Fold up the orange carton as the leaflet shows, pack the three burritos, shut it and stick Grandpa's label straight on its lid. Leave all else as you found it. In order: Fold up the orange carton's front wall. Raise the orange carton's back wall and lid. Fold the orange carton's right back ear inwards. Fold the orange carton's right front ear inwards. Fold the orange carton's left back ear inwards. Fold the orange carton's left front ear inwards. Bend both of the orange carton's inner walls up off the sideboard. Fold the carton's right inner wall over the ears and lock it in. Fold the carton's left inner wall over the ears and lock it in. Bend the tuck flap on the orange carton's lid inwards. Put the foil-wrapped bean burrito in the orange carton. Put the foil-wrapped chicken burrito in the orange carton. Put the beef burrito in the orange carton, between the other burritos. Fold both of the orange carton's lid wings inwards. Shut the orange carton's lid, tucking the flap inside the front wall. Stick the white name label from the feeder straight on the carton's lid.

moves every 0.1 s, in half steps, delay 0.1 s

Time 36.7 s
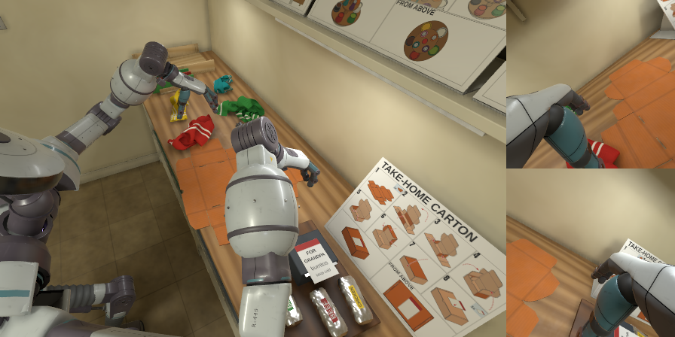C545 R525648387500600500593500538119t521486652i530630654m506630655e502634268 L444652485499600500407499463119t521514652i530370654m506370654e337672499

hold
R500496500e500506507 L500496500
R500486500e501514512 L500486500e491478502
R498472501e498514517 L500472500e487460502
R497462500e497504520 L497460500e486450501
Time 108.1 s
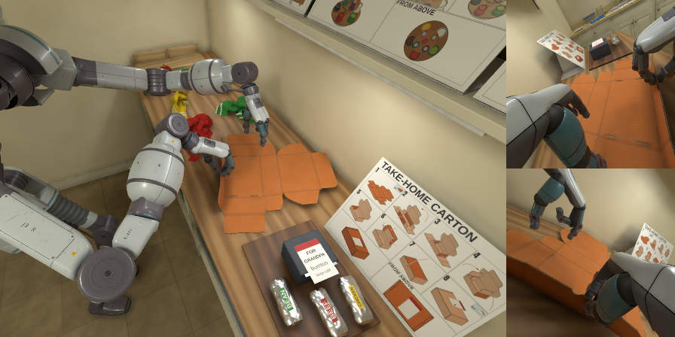C545 R471679432512599501599488503000t520548652i530565653m507567653e417657320 L501674477493600497433498574056t521494653i522390654m509446593e390650540

Rt504523491i499486494 L474494556504464492500
L474506552504464494500
L476516546504462496500
L476534538502462498500
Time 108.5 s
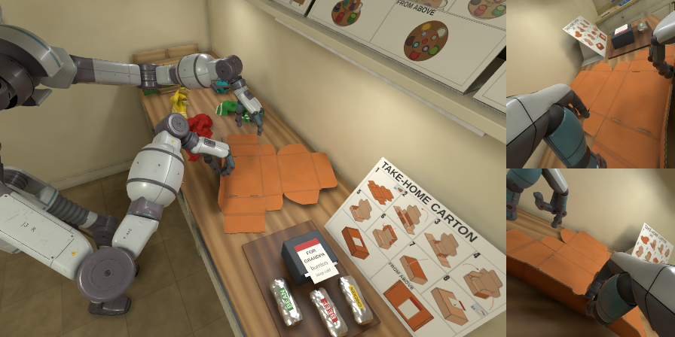C545 R471679432512599501599488503000t520548652i529565653m507567653e417657320 L495673489499600499416500553056t521494653i522390654m509446593e377649552

L474548534500462500500
L474560530500462500500
L474564524500464500500
L484546514502476500500
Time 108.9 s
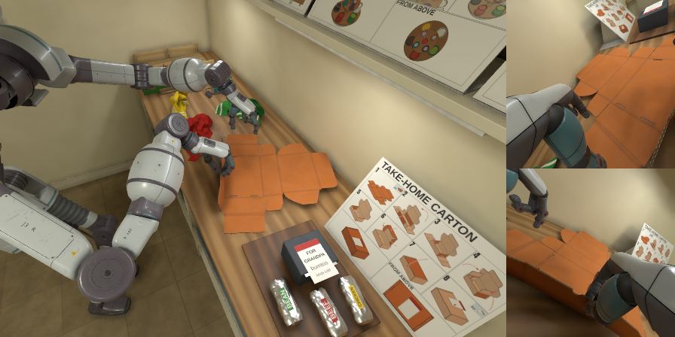C545 R471679432512599501599488503000t520548652i528565653m507567653e417657320 L490681496500600499404501528056t521494653i522390654m509446593e366652557

L496520506
hold
hold
hold
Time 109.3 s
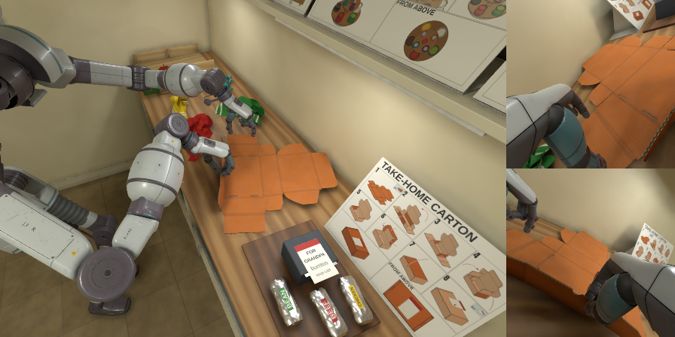C545 R471679432512599501599488503000t520548652i528565653m507567653e417657320 L487687498501600500402501517056t521494653i522390654m509446593e363654557

hold
hold
L504504500
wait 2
L502504500
hold
L502510500
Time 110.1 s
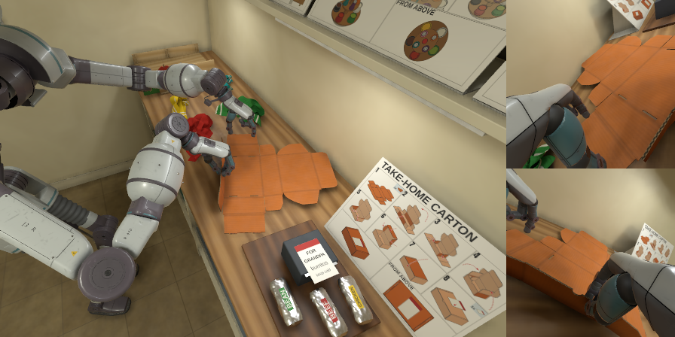C545 R471679432512599501599488503000t520548652i528565653m507567653e417657320 L488687498501600500402500518056t521494653i522390654m509446593e363654557

L500522500500498500500
L500534500
L498540500500498500500
Rt502513496i501492497m500497499 L500538500500498500500
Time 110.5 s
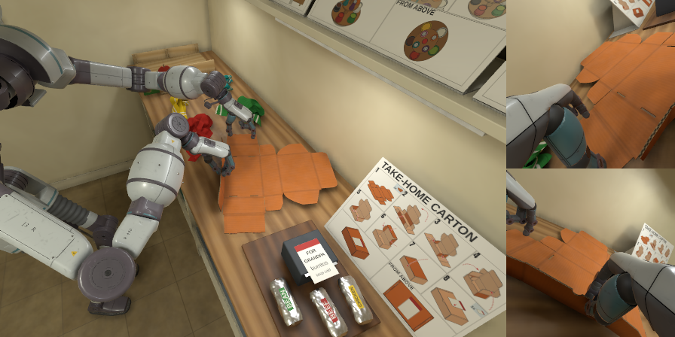C545 R471679432512599501599488503000t520548652i528565653m507567653e417657320 L487691498500600500401500517056t521494653i522390654m509446593e362656557

Rt500501500i500499500m500499500 L498538500500498500500
Rt500499500i500501500m500501500 L498546500500498500500
L498546500
Rt500500499i500501500m500502500 L498546502
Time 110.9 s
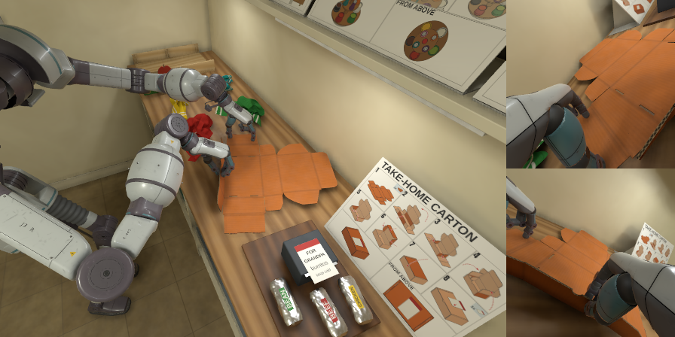C545 R471680432511599501599489503000t519546652i529566654m507567653e417657320 L487693498500600500401500515056t520494653i521390654m509446593e362657556

Ri500501500 Lt503500500
R504488502t500497500i499505500m500505500e508488498
R502454502t501491501i500512501m500509501e518476502 Lt503500501e484508504
R508426500t502485501i501514501m500513501e524464504 Lt504500501
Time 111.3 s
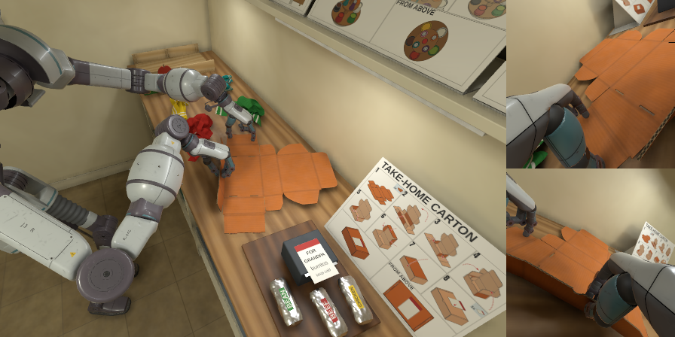C545 R471680432511599501599489503003t519545652i528568653m506569653e417657320 L487693498500600500401500515056t519494653i521390654m509446593e362657556

R524420496t502486501i501515501m499514501 Li500500501
R548430490t501490500i501511500m499511500 Lt504500501
R574448482t500495500m500507500 Lt505500501
R576468480i501503500
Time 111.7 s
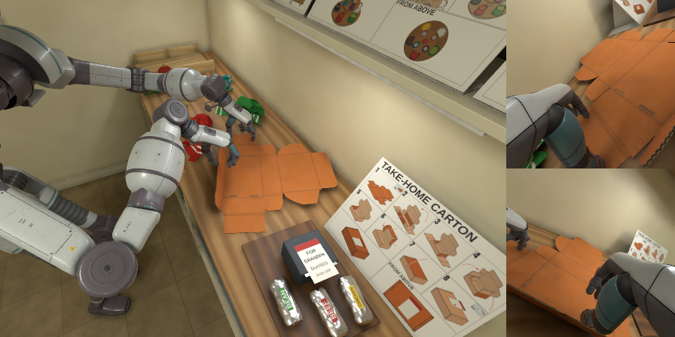C545 R474664430511599501599489503035t521530653i529585654m506585654e422649321 L487693498500600500401500516056t520494653i521390655m509446593e362656556

R548488488e508480492 Lt506501501
hold
R506502504
hold
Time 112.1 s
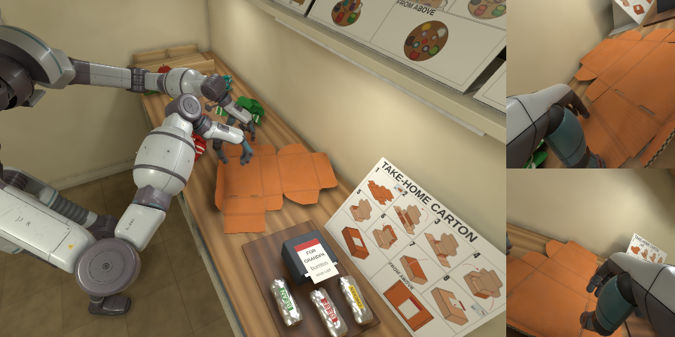C545 R484660427511599500599489503040t521527653i530588654m506588654e424645320 L487693498500600500401500516056t520494653i521390655m509446593e362656557

hold
Lt506500500
Rt500497501i499505501m500496499 Li501499499
Rt500485503i497518503m500481486 Lt507500500
Rt500471501i494530501m501471466
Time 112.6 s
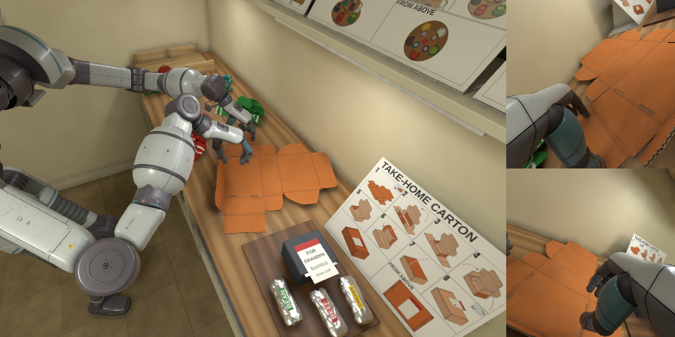C545 R484660427511599501599489503042t521526653i529591655m506586653e424645320 L487693498500600500401500516056t521494653i522390655m509446593e362656557

Rt501467499i493530498m502471447
Rt501472496i495524495m502487457
Rt501484497m501497474 Li500500501
Rm500499491 Lt507500501
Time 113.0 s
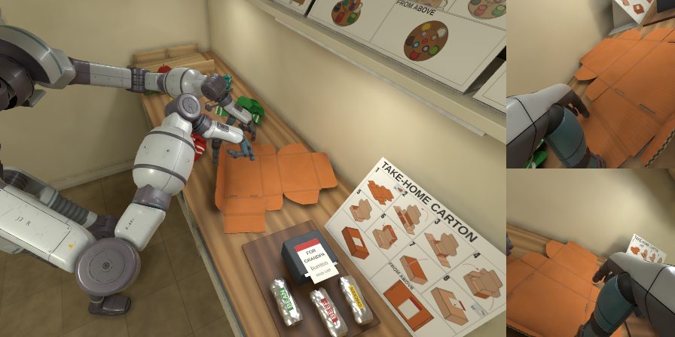C545 R484660427511599501599489503080t521490653i522626654m508555599e424645320 L487693498499600500401499516056t521494653i522389654m509446593e362656557

Rm500499496 Li499500501
R508506502t500505501i499496501
R538506494500500504500t500509501i499488502
R580508484500498508500t499512501i499485502
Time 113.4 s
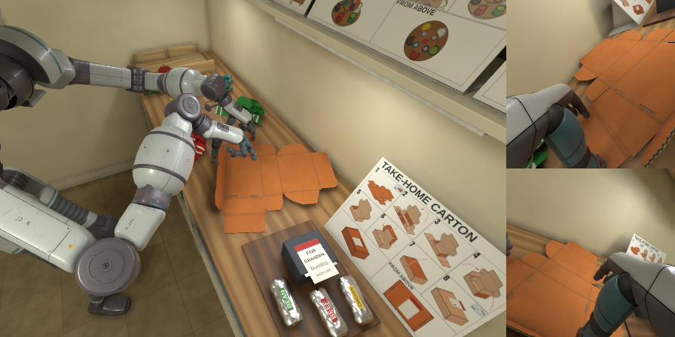C545 R484660427511599501599489503082t522489652i522627653m508555593e424645320 L487693498500600500401500516056t521494653i522390655m509446593e362656557

R608508479500498510500t500511500i500486501
R614510477500498510500t500511500i500494500e516474512
R614510475500500510500t500506500i500496500e518470516
R616508475500500510500t500503500i500498500e520470524 Lt508501501
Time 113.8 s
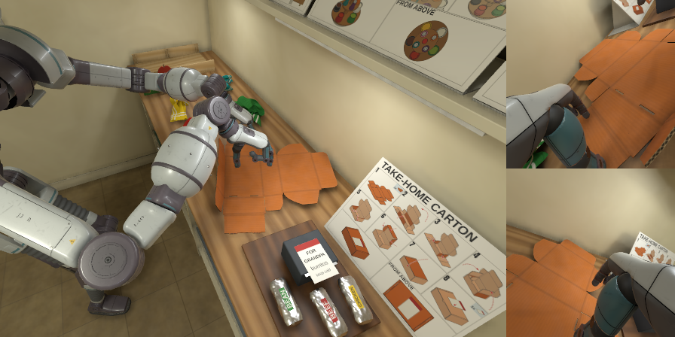C545 R504661423504600500600496504060t522503653i521612654m508555593e426641322 L487693498500600500401500516056t521494653i521390655m509446593e362656557

R614508477500498510500t500502500e520472532 Li500499499
R614508477500498510500e522470538
R614508477500498508500e524468544
R614510477500500508500e526464552 Li499499500
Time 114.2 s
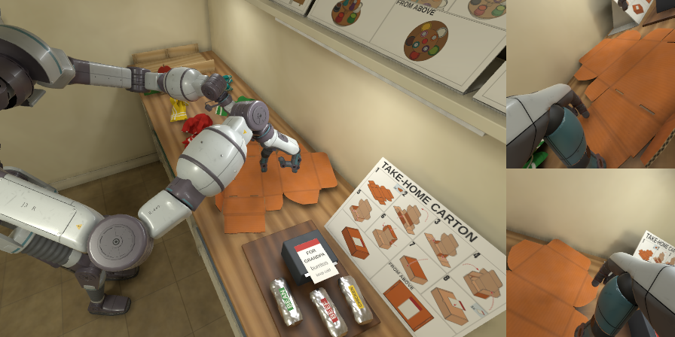C545 R526661417495600500600505505057t522505653i521610654m508555593e430635329 L487693498499600500401499516056t521494654i522390654m509446593e362656556

R610518477500500508500
R606528479500500510500
R586548485500498510500
R560564494498500512500
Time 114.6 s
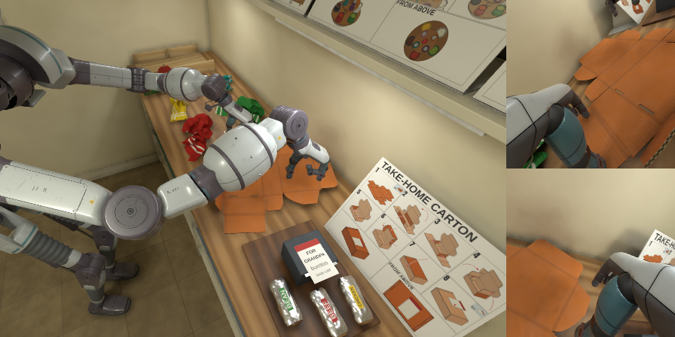C545 R547665412486599500599514506056t522505653i521610654m508555593e436627342 L487693498499600500401499516056t521494654i521390654m509446593e362656556

R536578498498500512500
R524582502498500510500 Li500499501
R520582502498500510500
R520576506498500510500
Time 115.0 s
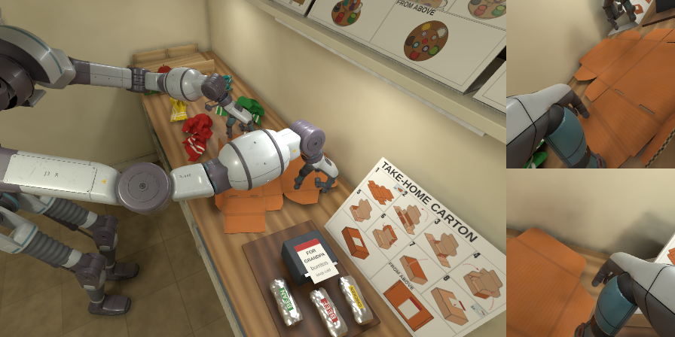C545 R553679411477597499597523506056t522505653i521610654m508555593e438624358 L487693498499600500401499516056t521494654i521390655m509446593e362656556

R516560506498500508500 Lt509501500
R510536504
hold
hold
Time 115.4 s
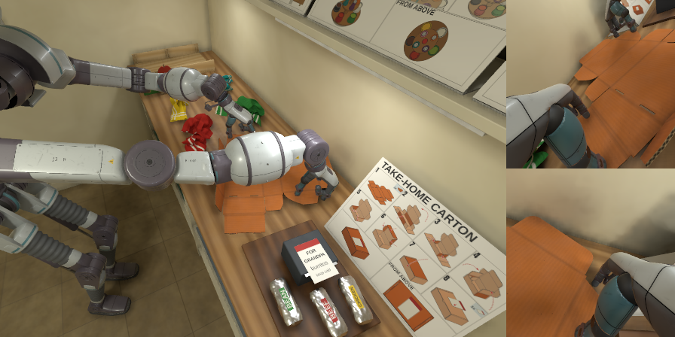C545 R555688412473596499596527506056t522505653i521610654m508555593e438620373 L487693498500600500401500516056t522494653i522390655m509446593e362656557

Lt508501500
R498508502i500501500 Li499499499
R480506502
R468498498500500500500e493546406
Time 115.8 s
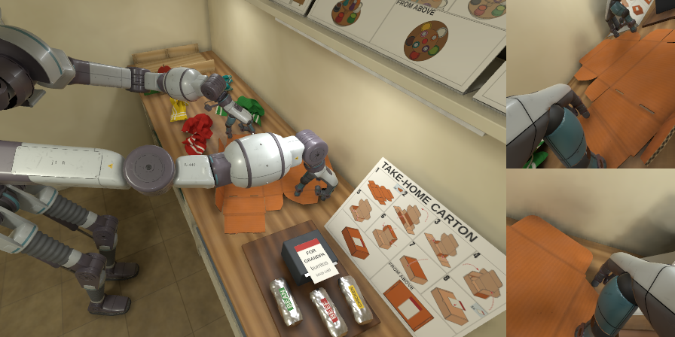C545 R554688412473596498596527506056t522506653i521610654m508555593e438622371 L487693498500600500401500517056t522494653i522390655m509446593e362656557

R464476496502500492500e491540392
R466452498502500486500e487530396
R462438502502500484500i500498500 Lt508500501
R456436502502500486500
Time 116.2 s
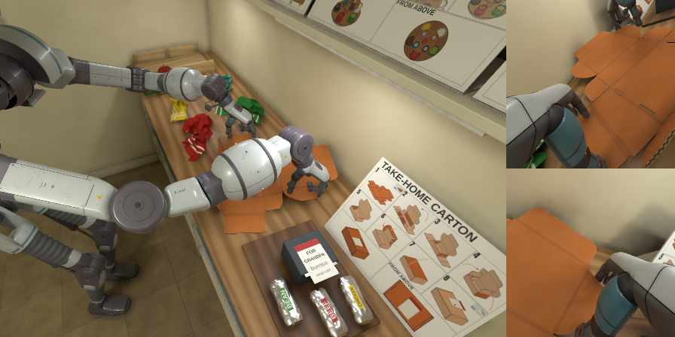C545 R547680411482598498598518506058t522506653i521614654m508555593e436630349 L487693498500600500401500517057t521495653i521390654m509446593e362656557

R450434502502500490500i501494501
R440432500502498494500 Lt508500501
R430432498500490496500i502492501e484496430
R420438494500482498500t500498500i502492502e480494424
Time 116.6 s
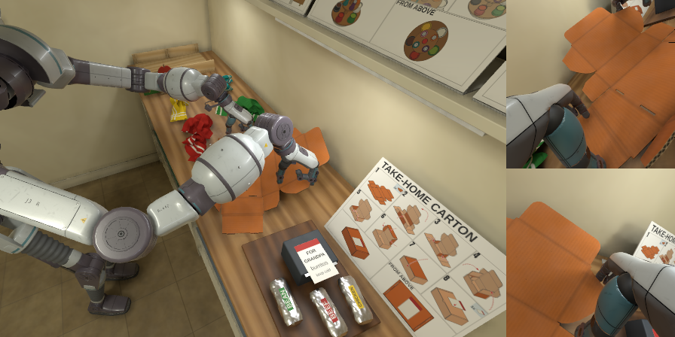C545 R535665410492600500599508506059t522506653i520615654m508555593e432633333 L487693498500600500401500517057t521495653i522391654m509446593e362656557

R412448490500474498500e474500422 Lt509499501
R408460487502468498500t500499500i502491502e468504420 Li498498500
R408470483502464500500t500497500i502496501 Li498498501
R410474481500464500500t500499500i501498501 Lt509499501i498498501
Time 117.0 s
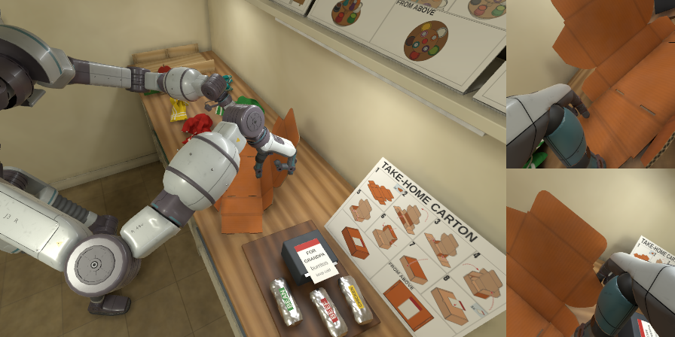C545 R516653407497600499597503524057t522504653i522609655m508555593e427633316 L487693498500600500401500517056t521495653i522390654m509446593e362656557

R408486479500464502500t499495500i500504500
R408494479500464504500t500499500i500501500 Li498497500
R412506479500462506500t500496500i500505500e458504434
R414518479500462506500t500494500i499507500e458504438 Lt510499501
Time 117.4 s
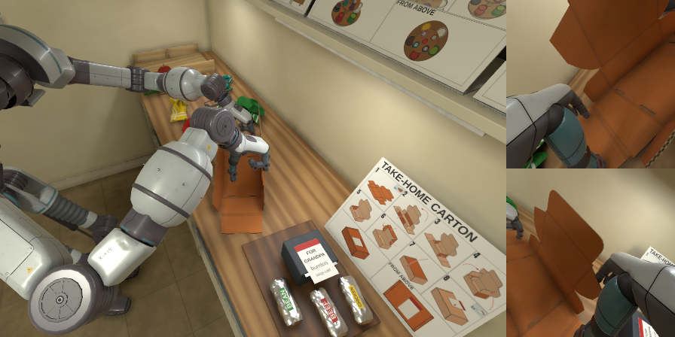C545 R496650402499600498588502548062t521501653i522613655m508555593e418635300 L487693498500600500401500517056t521494653i521390656m509446593e362656557

R418530482498462508500t500492500i499511499 Li498497499
R424542486498460508500i500508498
R442556494496460508500i500505499
R462572504496462510500 Li499498499
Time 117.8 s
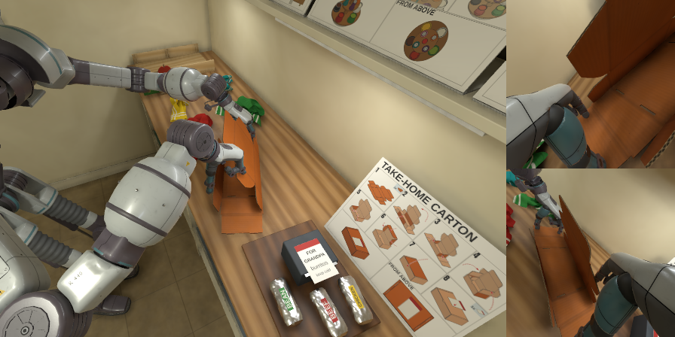C545 R478656398498600496571505570076t521493653i521625654m508555593e409637289 L487693498500600500401500517056t521494654i521389655m509446593e362656557

R490582518494472510500i501501500
R516586528494482508500i501498500 Lt510500500i499499499
R536582530496490506500i501498501
R548574526496496504500i501500500
